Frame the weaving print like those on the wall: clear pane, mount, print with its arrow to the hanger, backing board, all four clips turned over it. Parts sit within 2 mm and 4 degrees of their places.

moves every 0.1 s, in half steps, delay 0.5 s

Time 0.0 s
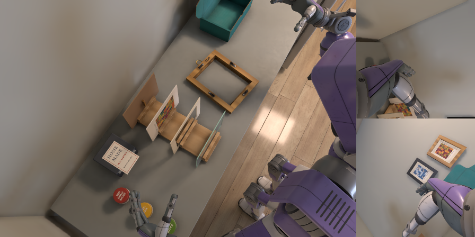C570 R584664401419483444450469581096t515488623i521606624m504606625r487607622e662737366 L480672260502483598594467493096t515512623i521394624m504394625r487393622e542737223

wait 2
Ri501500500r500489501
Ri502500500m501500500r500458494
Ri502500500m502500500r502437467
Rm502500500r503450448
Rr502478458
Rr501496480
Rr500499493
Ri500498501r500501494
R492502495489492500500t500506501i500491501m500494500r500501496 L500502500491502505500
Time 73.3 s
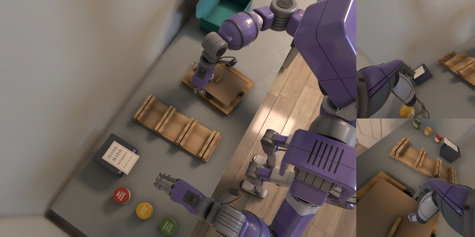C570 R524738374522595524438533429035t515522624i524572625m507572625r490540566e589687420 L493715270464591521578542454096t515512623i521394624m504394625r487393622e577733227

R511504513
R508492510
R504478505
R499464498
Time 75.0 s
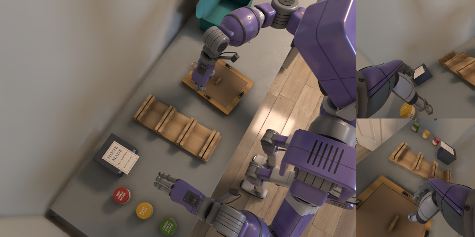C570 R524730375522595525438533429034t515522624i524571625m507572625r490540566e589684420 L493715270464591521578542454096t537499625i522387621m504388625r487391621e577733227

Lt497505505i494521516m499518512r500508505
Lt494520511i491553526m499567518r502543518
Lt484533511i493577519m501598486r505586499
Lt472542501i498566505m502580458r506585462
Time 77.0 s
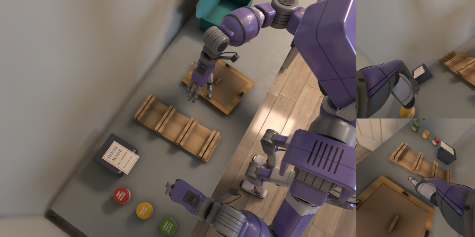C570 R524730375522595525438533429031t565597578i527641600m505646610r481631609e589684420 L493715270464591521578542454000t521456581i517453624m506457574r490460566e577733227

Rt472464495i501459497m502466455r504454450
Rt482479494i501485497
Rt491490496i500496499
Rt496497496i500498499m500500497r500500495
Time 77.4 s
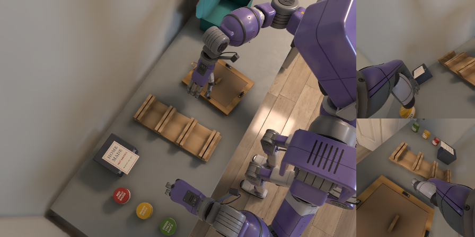C570 R524730375522595525438533429000t554588586i518604624m503599625r485607619e589684420 L493715270464591521578542454000t521456581i517453624m506457574r490460566e577733227

R499500503497502503500i500497499 L502502516498506501500
R497500510490504513500t499499498 L507508545496514500500
R494502517485506521500t499500499r500500499 L512512575491524499500
R493504522482508524500 L515516595489532498500
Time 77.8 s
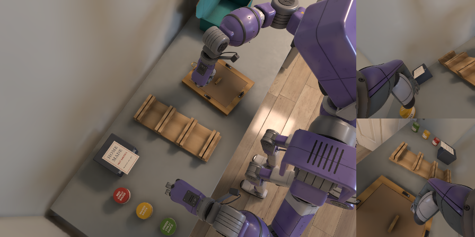C570 R524730375522595525438533429000t524547584i517551626m506543576r490540570e589684420 L493715270464591521578542454000t521456581i517453624m506457574r490460566e577733227

R492502524479508528500 L516518607489536498500
R492502524479508528500e558524529 L517518609491536499500
R489504528479510530500e559524524 L520518612492538501500e439486515
R486504531479510530500 L521518610493536503500
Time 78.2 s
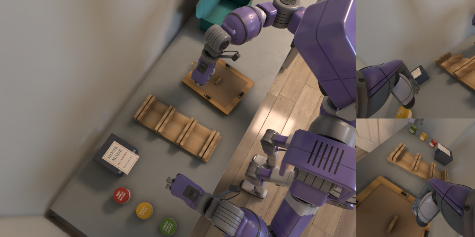C570 R523731376517597520435526429000t522544581i517547624m506544574r490540567e591684422 L494716276465591522575541448000t521456581i517453624m506457574r490460566e575733227

R481506544479512528500 L524518606495536504500
R472508560478512526500 L533518607498536505500
R469512568477512524500 L541518604500534504500e456510547
R472516567475512523500 L544518603500534504500e462520558
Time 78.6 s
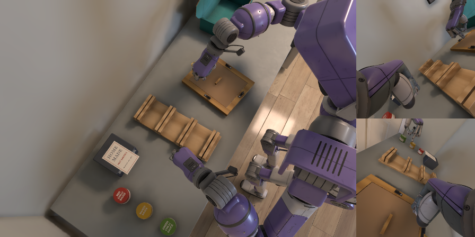C570 R521731380498600505428502431000t521544580i517547624m506544574r490540566e602690428 L498719298472593522560535428000t521456581i517453624m506457574r490460566e566729226

R481516557476510520500 L547516604501534504500e464522568
R487512539481508516500 L546514602503534501500e469522570
R492508524487504510500 L545516600504532499500e472522577
R495504510493502505500 L544516601503532497500e477520580
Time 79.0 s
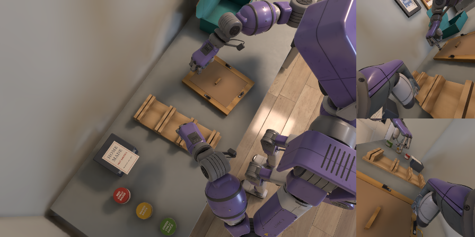C570 R516732389479597491424478438000t521544580i517547624m506544574r490540566e612696431 L504723320475594525539533414000t521456581i517453624m506457574r490460566e554727231

L542516602504532494500e481518583
L542516602507532491500
L542518602508532488500
L538518599508532486500
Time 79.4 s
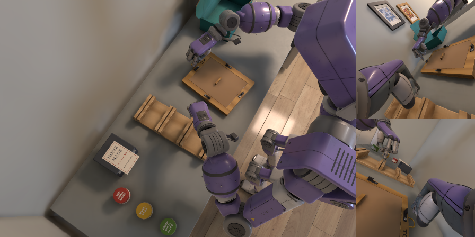C570 R511735399466591478425459448000t521544580i517547624m506544574r490540566e617703430 L513727342480593531516534407000t521456581i517453624m506457574r490460566e546731244

L532522588508528486500
L524526568506520489500
L514530542506512493500
L507532517503506497500
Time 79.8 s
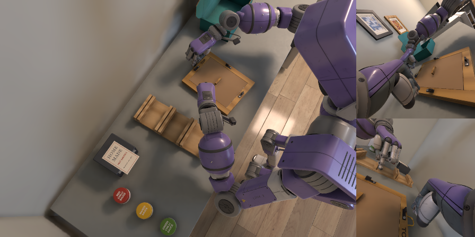C570 R511735400465591476425458449000t521544580i517547624m506544574r490540566e618704430 L523730363492593537497537407000t521456581i517453624m506457574r490460566e542735262

L501536504
L499532496
L499530496
L500532496
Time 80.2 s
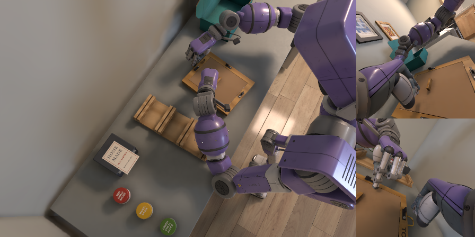C570 R511735400465591476425458449000t521544580i517547624m506544574r490540566e618704430 L529735379506591540484541410000t521456581i517453624m506457574r490460566e540736276

L503536492
L497500499500500500500
hold
hold
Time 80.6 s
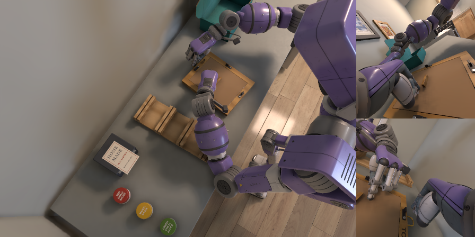C570 R511735400465591476425458449000t521544580i517547624m506544574r490540566e618704430 L529741381507590542482543411000t521456581i517453624m506457574r490460566e543737277

hold
hold
Le493492492
Le472476477
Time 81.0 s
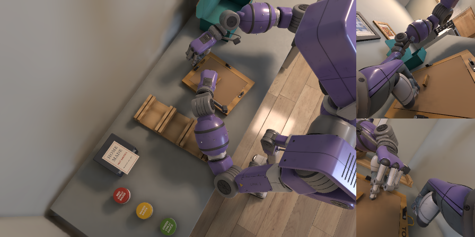C570 R511735400465591476425457449000t521544580i517547624m506544574r490540566e618704430 L529740381506590543482543412000t521456581i517453624m506457574r490460566e543737277

Le455458466
Le449450464
Le451446468
R500500500 Le453444473
Le457444478
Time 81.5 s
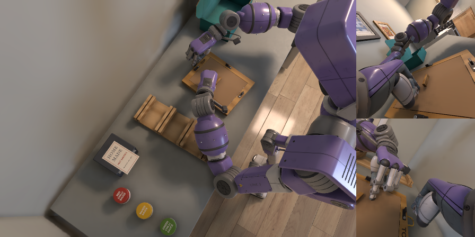C570 R511735400465591476425458449000t521544580i517547624m506544574r490540566e618704430 L529741381507590542482543411000t521456581i517453624m506457574r490460566e542737276

Li500498501e464448484
hold
hold
L502502499
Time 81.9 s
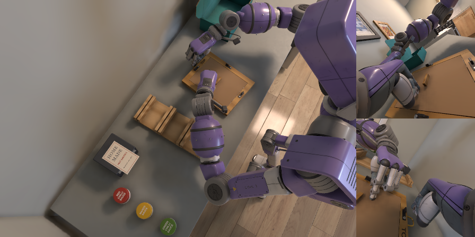C570 R511735400465591476425458449000t521544580i517547624m506544574r490540566e618704430 L529741381506590542482543411000t521456581i517453624m506457574r490460566e532727270

Li500501500
hold
L502502499
L506508498499500498500
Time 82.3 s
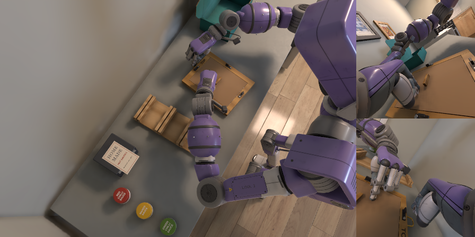C570 R511735400465591476425458449000t521544580i517547624m506544574r490540566e618704430 L528741381506590542482543411000t521456581i517451625m506457574r490460566e525718267

L509516495499500496500
L506526493
L505532496i500501500
L506532498
hold
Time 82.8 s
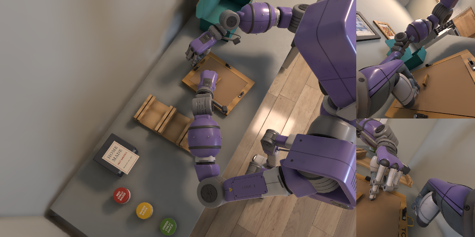C570 R511735400465591476425458449000t521544580i517547624m506544574r490540566e618704430 L529741381507590543482543411000t521456581i517452624m506457574r490460566e525718266

L504532500i500504499
Li501505498
R499506503 L504534500i501506498
R499516503 L504540499i501506498e503504501
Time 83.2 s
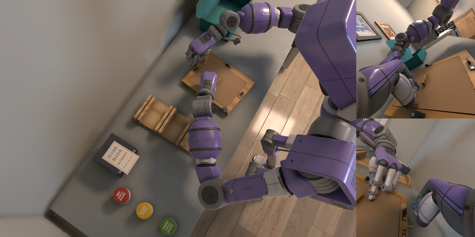C570 R511735400465591476425458449000t521544580i517547624m506544574r490540566e618704430 L529741380507589544483545412000t521456581i517449625m506457574r490460566e526719265

R498524501 L502546495
R498526501 Li501506498
R502522499
R512512493
R522504489 Li501508497
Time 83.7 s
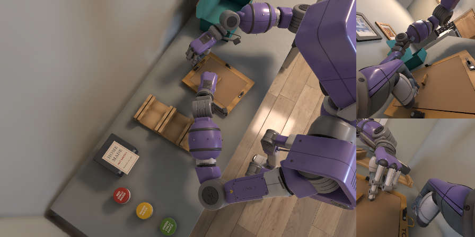C570 R511735400465591476425458449000t521544580i517547624m506544574r490540566e618704430 L529741380508589545483545412000t521456581i517450625m506457574r490460566e526719265

R525502488 Li501509497
R526504490499498498500
R526502494
R523502499i501496499 Li502510496
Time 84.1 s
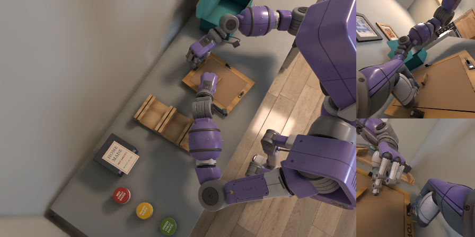C570 R511740399465591476425458449000t521544580i517547624m506544574r490540566e618707429 L529741380508589545483546413000t521456581i517449625m506457574r490460566e526718264

R523504504i501494498
R523504508 Li502511496
R520504512i501493498
R513502510i502491497 Li502511496
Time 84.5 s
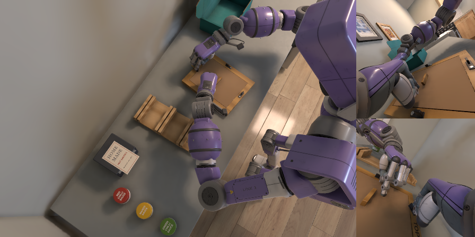C570 R516740398464590477425457449000t521544580i517551626m506544574r490540566e623706430 L529741380508589546483546413000t521456581i517449625m506457574r490460566e526718264

R507502508i502489497 Li502511495
R501502504i502487496 Li502512495
R492502495i502485496
R482496488i502484495
